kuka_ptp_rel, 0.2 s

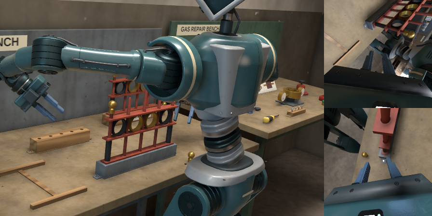R joints 42 70 -60 115 -77 74 -79, 322 -229 145, -23 49 -84, 91 41 -1, 48. L joints 100 61 -122 75 -36 99 -34, 387 339 238, -52 -58 -62, -39 -49 78, 26. Torso joints 435. Base. Camera -728 1134 700, 62 -73 -29, -73 -67 12

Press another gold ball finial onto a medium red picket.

R: PTP_REL {A1 -5.40, A2 1.89, A3 -2.40, A4 2.35, A5 -2.30, A6 -5.14, A7 -4.34}
